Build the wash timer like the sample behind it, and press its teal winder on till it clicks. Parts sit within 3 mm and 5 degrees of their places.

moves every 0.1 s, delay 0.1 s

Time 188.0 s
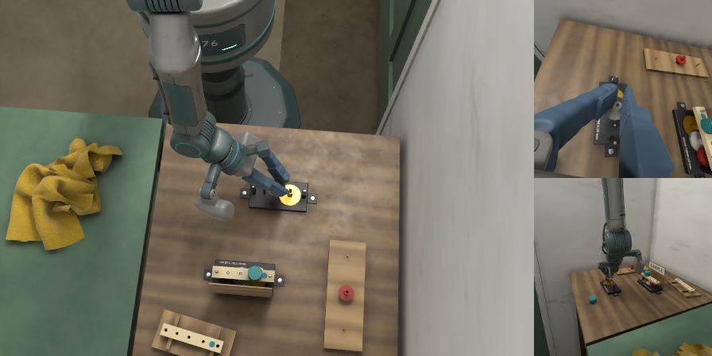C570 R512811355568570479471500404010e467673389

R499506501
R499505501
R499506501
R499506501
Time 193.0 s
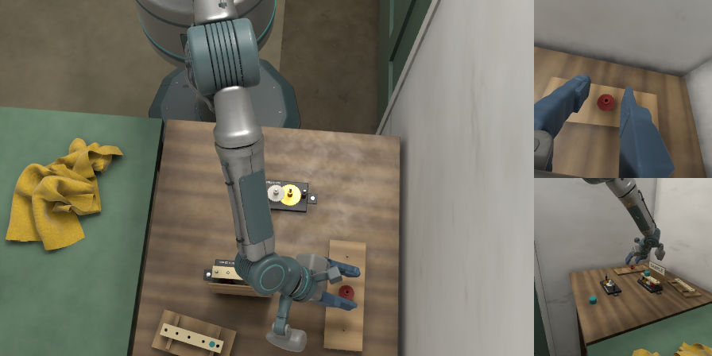C570 R545814296570570486480501402050e485708377

hold
R499500501
R500501501500500500497
R502505502
R504511504500500500493
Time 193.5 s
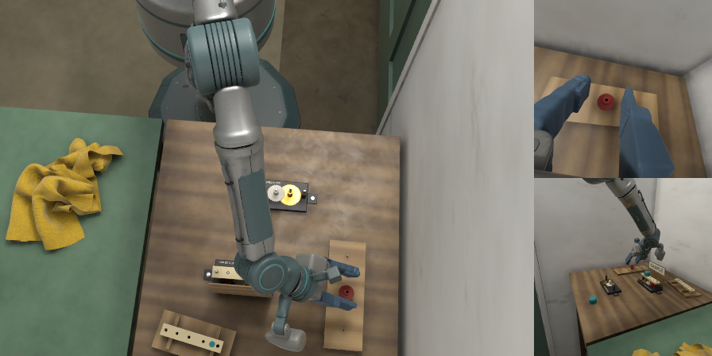C570 R545814296570570486480500402050e485708377

R504515504
R502516504499500500497
R501513504
R500509504
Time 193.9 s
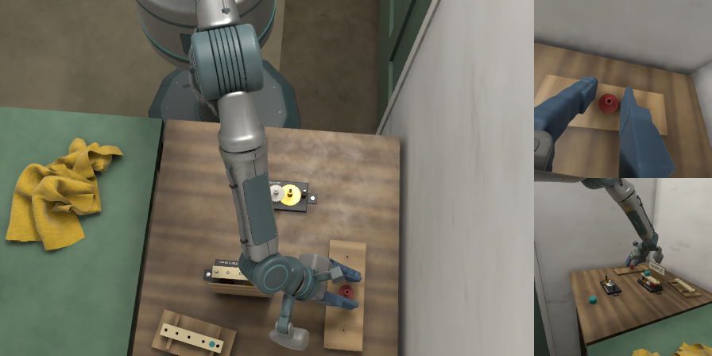C570 R547820297570570486480500402040e486712376

R500504502
hold
hold
R499500502500500500485
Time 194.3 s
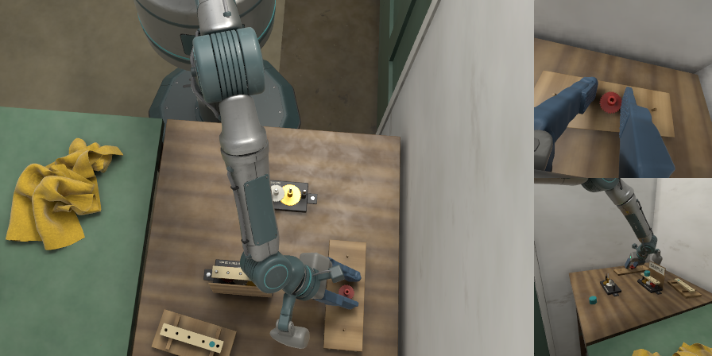C570 R547823298570570486480500402040e487713376

hold
hold
R499499501500500500493
hold
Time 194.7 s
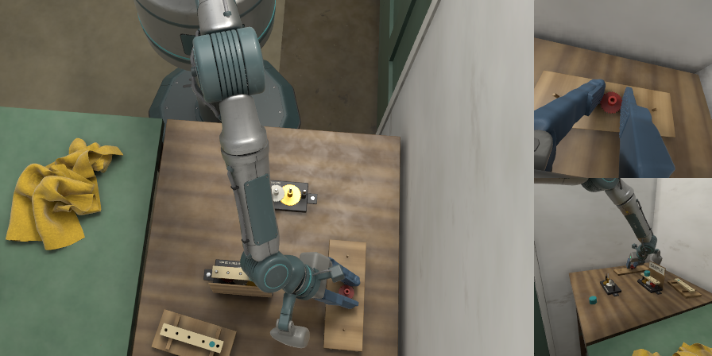C570 R547823298570570486480500402029e487713376

hold
R499498501
R499489501
R498477501
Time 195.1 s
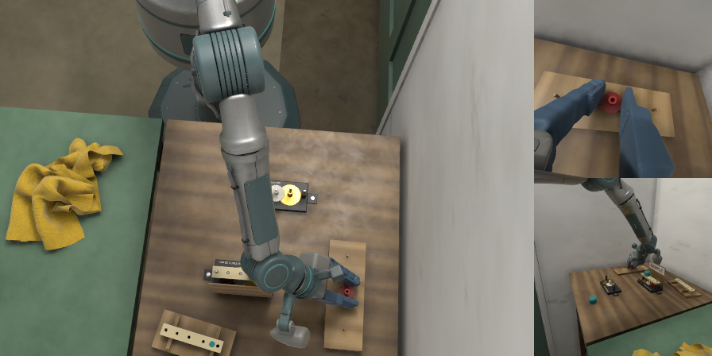C570 R547822298570570486480500402028e487713376

R496462504
R493454509
R486451518501501500500
R479456526
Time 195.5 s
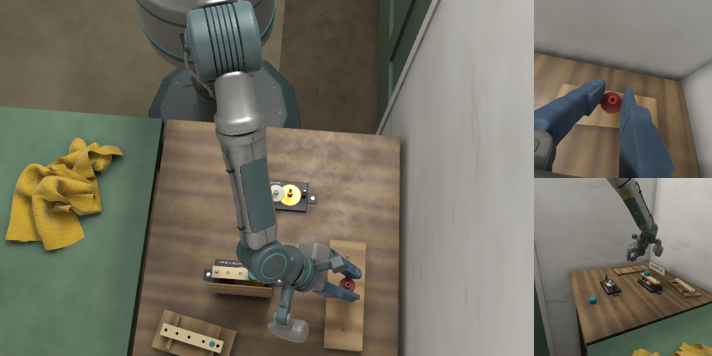C570 R546806300570570485479499402028e486700379

R472468535500501499500
R467481541500501499500
R464493546501502500500
R463501546
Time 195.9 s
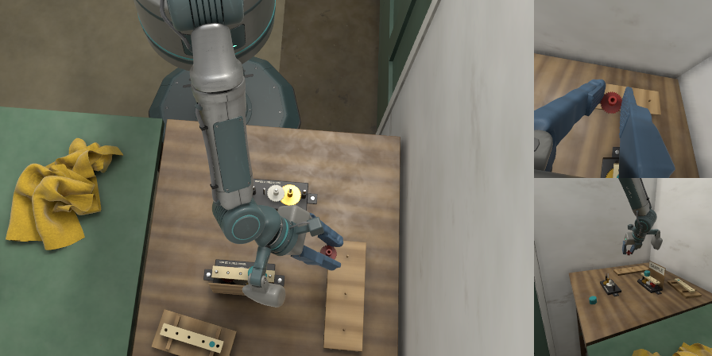C570 R534794315570569483477499403028e480679386

R464509546501501500500
R464514545501502500500
R465517545
R466520544500501500500
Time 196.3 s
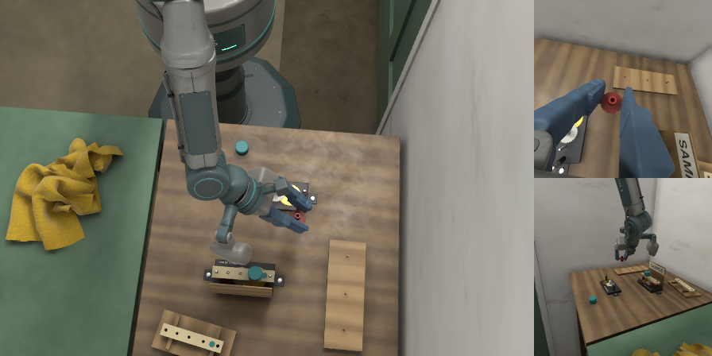C570 R519797334569570481473500404028e472669391

R467524542500502500500
R470526539
R477525529501501500500
R485522519
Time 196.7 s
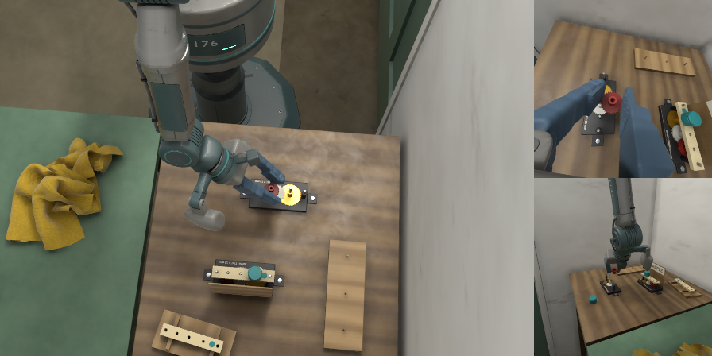C570 R506807350569569479471500404028e463670391

R493514509
hold
R499500501
hold
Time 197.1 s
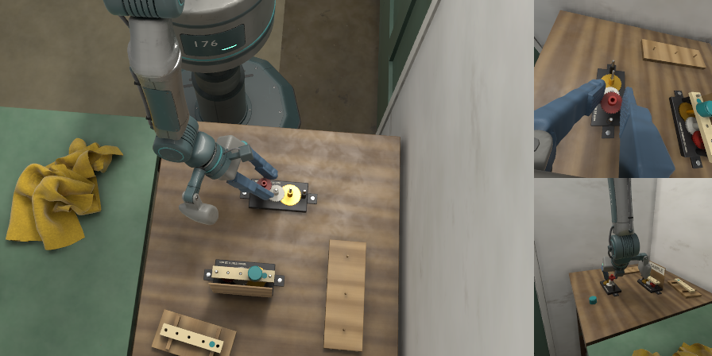C570 R504812353569570479471500404028e460674388

hold
R499501500
R499502500500500501500
R499504500
R500505501
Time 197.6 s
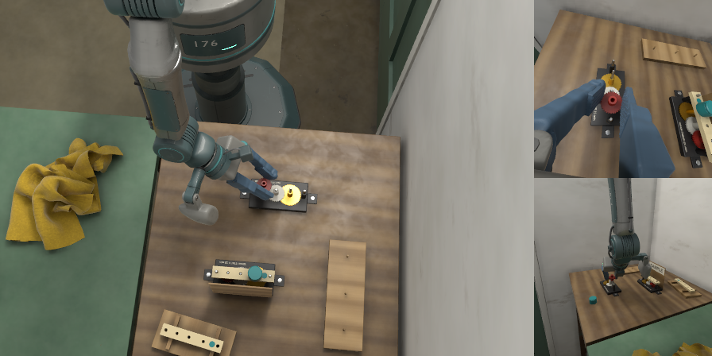C570 R504812353568570479471500404028e460674388

R499506501
R499506501
R499506500
R499507501
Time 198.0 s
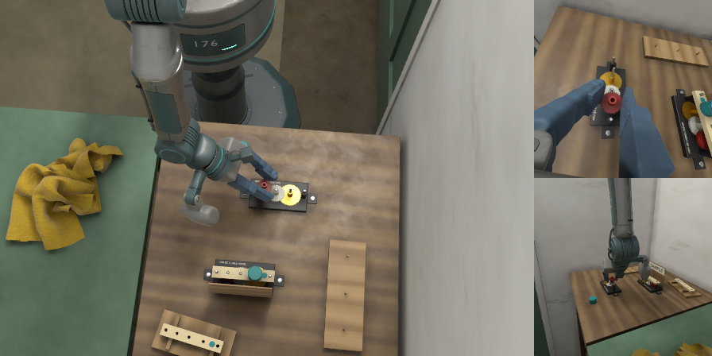C570 R504814353568570479471500404028e460676387

R499506501
R499506501
R499506501
R499506501
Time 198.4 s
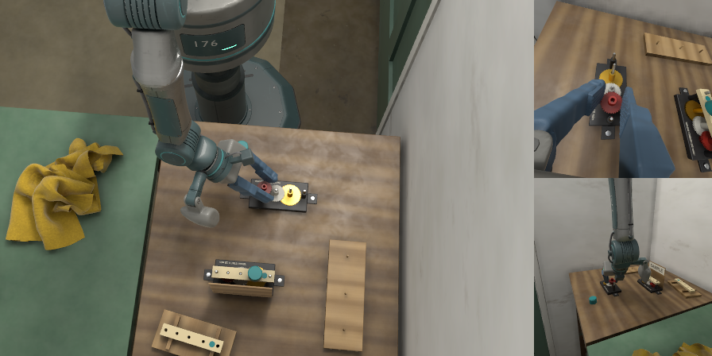C570 R504817353568570479471500404028e460679385

R499506501
R499506501
R499506501
R499506501
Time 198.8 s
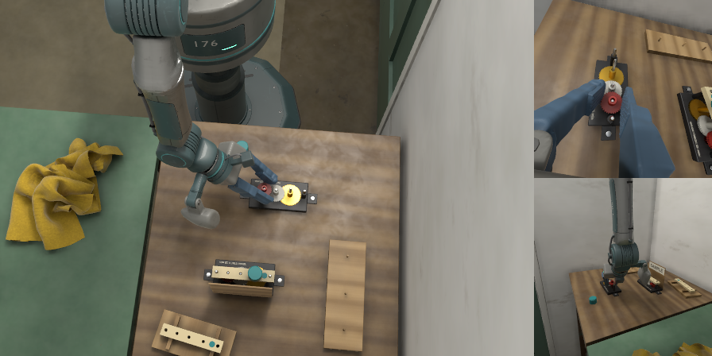C570 R504820353568570479471500404028e460681384

R499506501
R499505501
R499505501
hold
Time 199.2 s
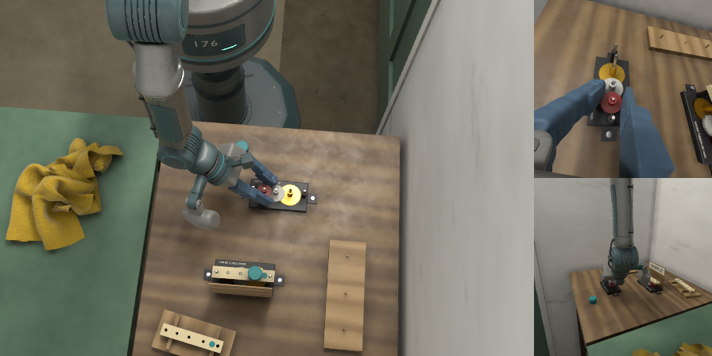C570 R504822353568570479471500404028e460684383

hold
R499501501500500500510
R499501501500500500509
hold
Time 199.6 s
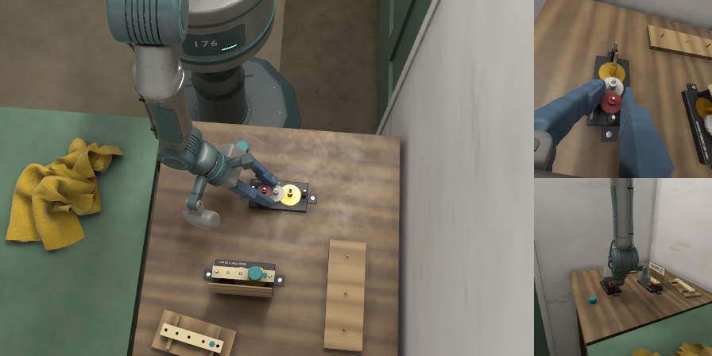C570 R504823353568570479471500404029e460684383

hold
hold
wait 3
R500500502
hold
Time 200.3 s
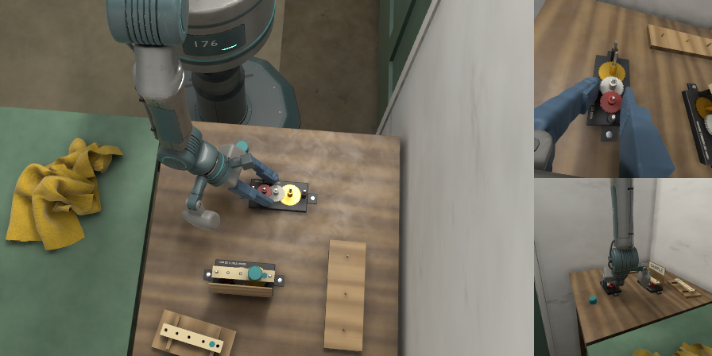C570 R504823353568570479471500404037e460684383

hold
hold
R499499501
R499497500
R499488500
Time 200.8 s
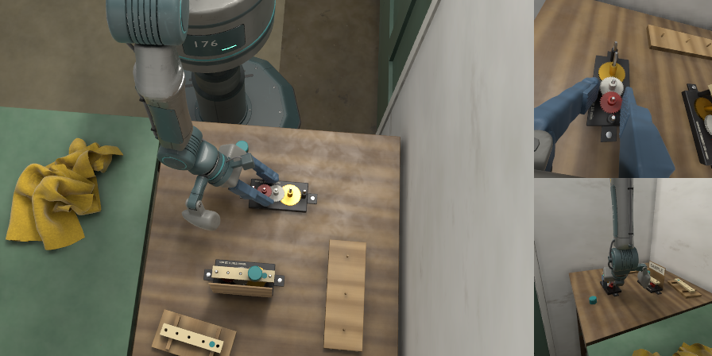C570 R504823353568570479471500404037e460684383

R496479500500498501500
R485472499500489504500
R473471496501479508503
R465477493501472511500
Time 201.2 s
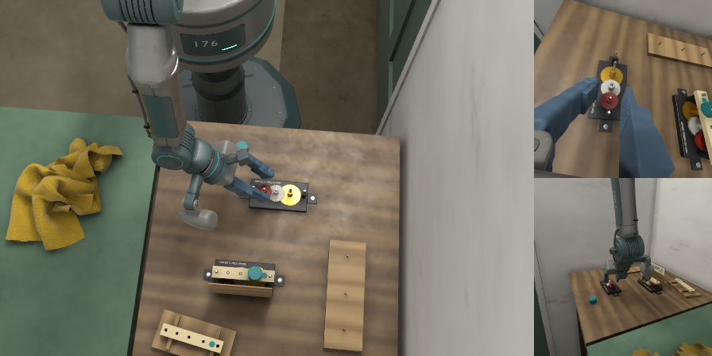C570 R500813353567573486481499402037e459677387

R462485491500469513504
R463491489499467514500
R464493487498467515500
R467495485496467514500
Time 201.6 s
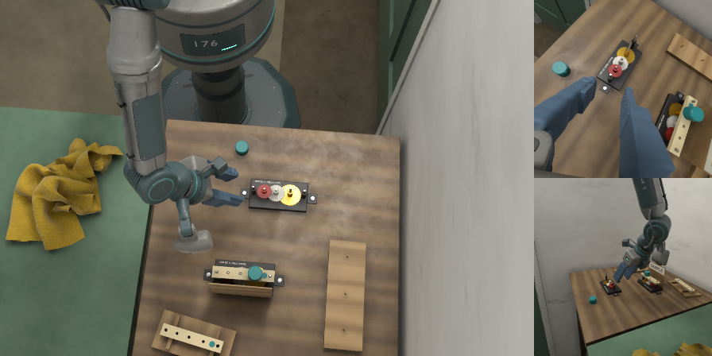C570 R485807348553584513526499403041e456672390

R469496483494467513503
R472498482492467512500
R474498480491467511500
R476499479490466510500
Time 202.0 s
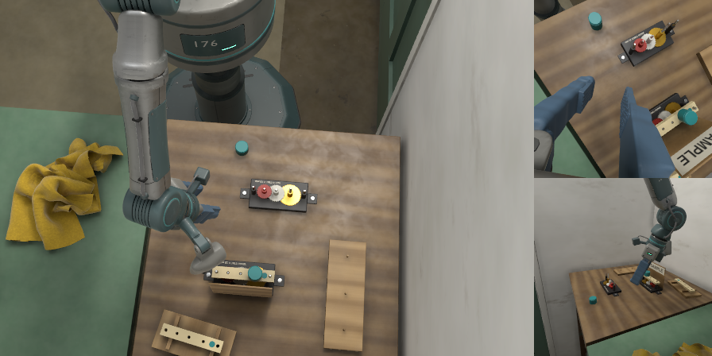C570 R473805341527593524567499426044e459674389

R479499477489466509500
R481500476488467507500
R483500474487468506503
R485501473487468504500
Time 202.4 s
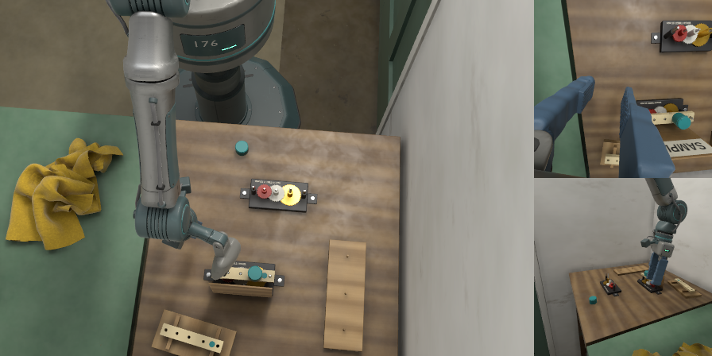C570 R464805331507598516594499466044e462674388

R488500472486467502500
R489501471486467501500
R491501470486468499500
R495502469487468497500
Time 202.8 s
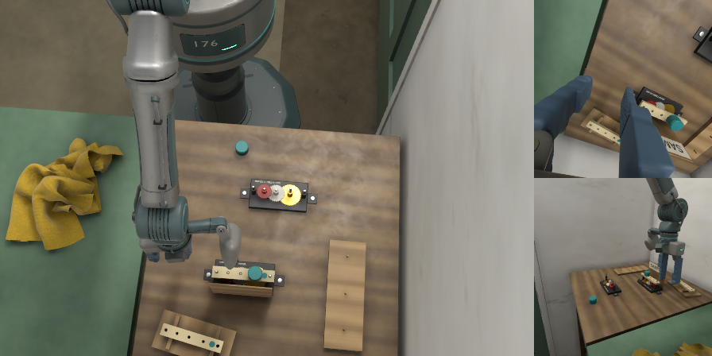C570 R460805318501600498599500514047e462674388

R497503469487468496500
R499504468487468494500
R501504467488467493503
R504506467489467492500
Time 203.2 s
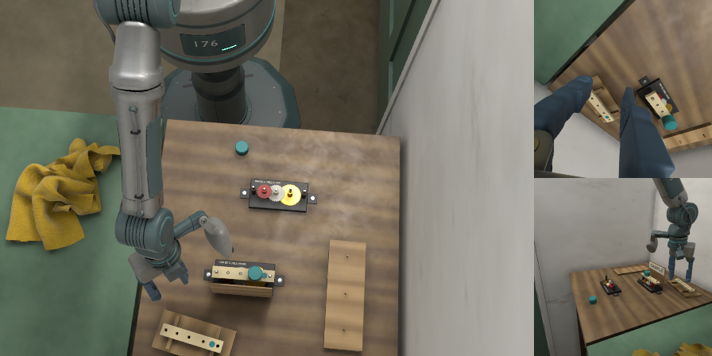C570 R459807305513598483582499558047e458678386

R507507466490467490500
R510510465492468489500
R512513467494470489500
R511517475495477491500
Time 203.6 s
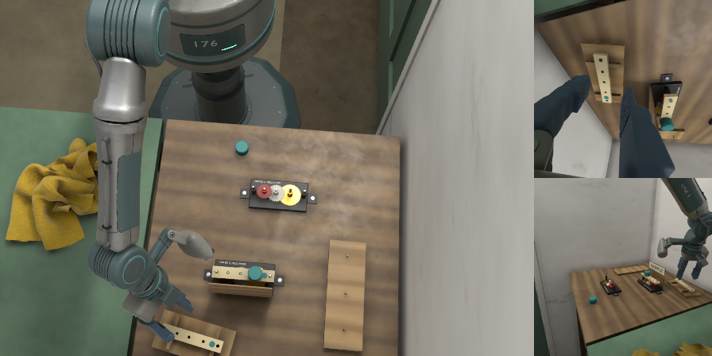C570 R463810290535592483546499589050e452693380

R507517484497485493500
R504511493498493496500
hold
hold
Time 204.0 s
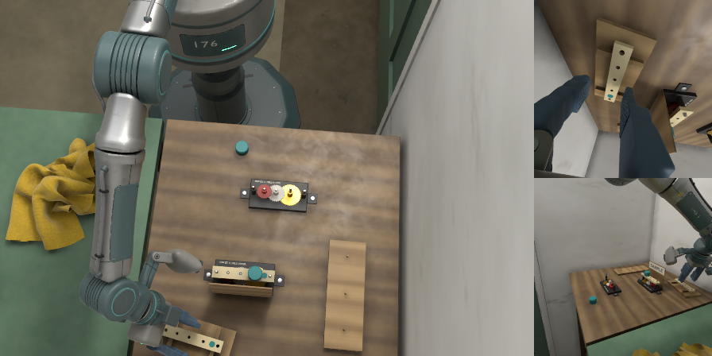C570 R466816283545588487528500596050e449714375

hold
R499506500500500500493
R497511500500500500487
R497516500
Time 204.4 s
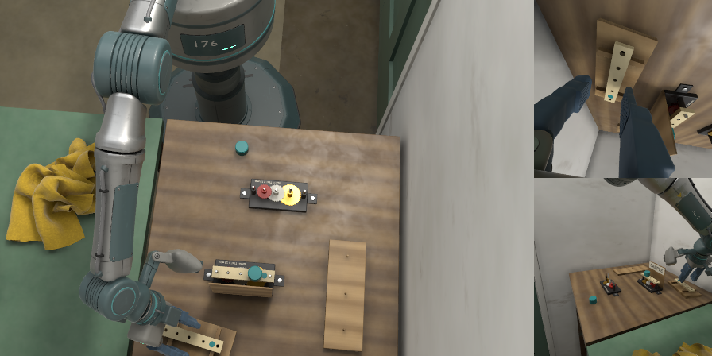C570 R465818283545588487528500596037e449716375

R497515499500501500497
R498514499
R498509499
R499505500
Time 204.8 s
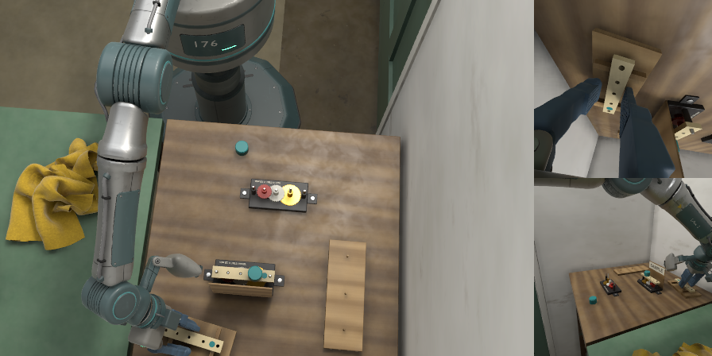C570 R464824283545588487529499596034e449722374

hold
hold
R500500501499500500483
hold
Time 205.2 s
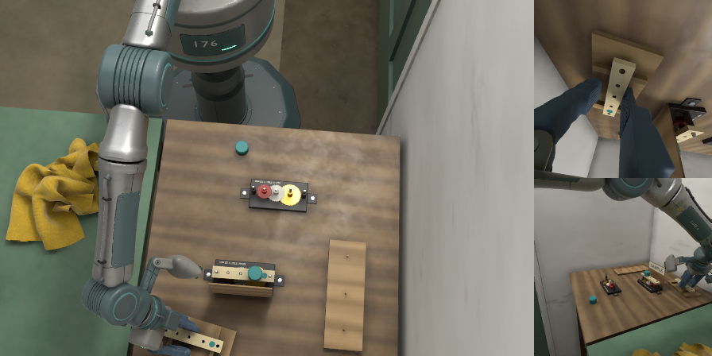C570 R464824282545588487529500596034e449722374

hold
hold
hold
hold
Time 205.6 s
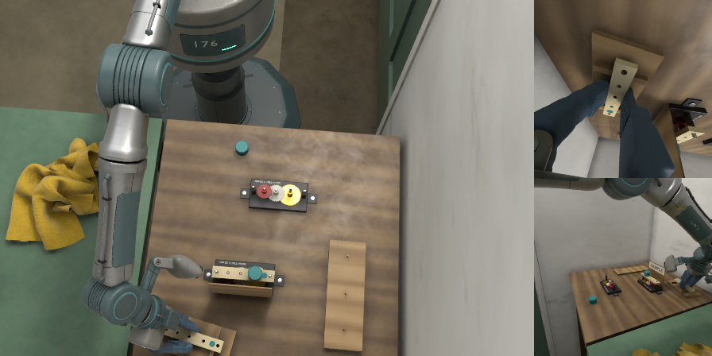C570 R464824282545588486529500596023e449722374

hold
R499500501500500500490
hold
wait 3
R500489502
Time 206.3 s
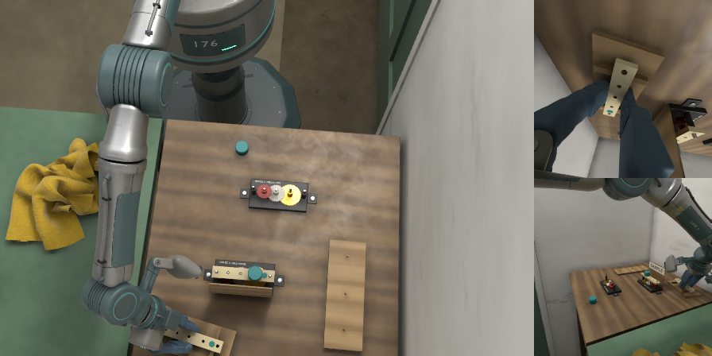C570 R464824282545588486529500596023e448722374

R500478502
R500462504
R500455510501499500500
R501451520500498500500
